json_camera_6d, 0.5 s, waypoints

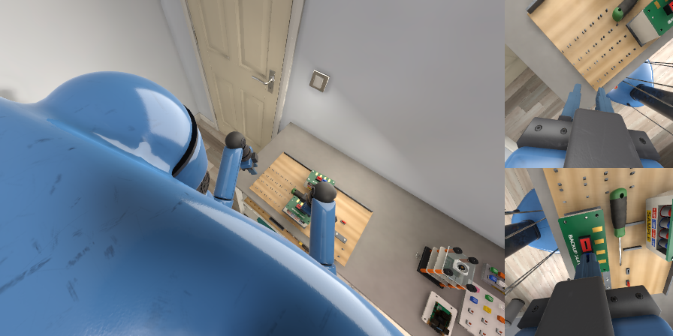R 242 190 766, 0 48 88, 66 -66 36, 4. L 8 4 818, 32 47 82, -5 87 -48, 30. Base. Camera 874, 0 -48 -88
{"right": {"position": [0.242, 0.190, 0.766], "rotation": [-0.748, -0.583, 0.317, 0.663, -0.657, 0.359], "gripper": 0.004}, "left": {"position": [0.008, 0.004, 0.818], "rotation": [0.945, -0.115, -0.307, -0.050, 0.875, -0.481], "gripper": 0.030}, "base": [0.000, 0.000, 0.000]}

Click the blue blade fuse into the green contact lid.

{"right": {"position": [0.241, 0.197, 0.778], "rotation": [-0.748, -0.582, 0.319, 0.663, -0.658, 0.356], "gripper": 0.000}, "left": {"position": [0.009, 0.003, 0.819], "rotation": [0.945, -0.115, -0.306, -0.050, 0.874, -0.483], "gripper": 0.030}, "base": [0.000, 0.000, 0.000]}
